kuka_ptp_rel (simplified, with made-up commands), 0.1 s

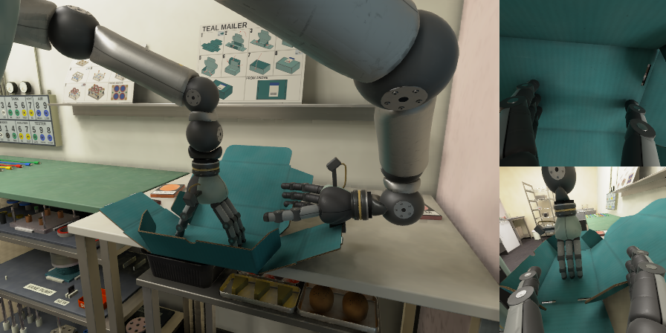R joints 61 48 -96 46 -61 87 86, 520 -286 98, -2 99 -12, 100 2 -1, 126, tips 0 -75 145, 23 74 147, 0 74 147, -23 77 145. L joints 87 -15 -119 67 -62 7 87, 478 -129 17, 0 -1 -100, -3 100 -1, 126, tips 0 76 145, 23 -73 147, 0 -73 147, -23 -73 147. Torso joints 830. Base. Camera -68 -441 315, 91 35 -21, 36 -93 0

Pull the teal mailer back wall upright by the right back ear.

R: PTP_REL {A1 -1.56, A2 1.49, A3 2.92, A4 2.11, A5 -1.61, A6 -1.86, A7 -1.79}
L: GRIP(116.8)
L: SET_thumb({thumb_x 0.0, thumb_y -1.1, thumb_z 0.3})
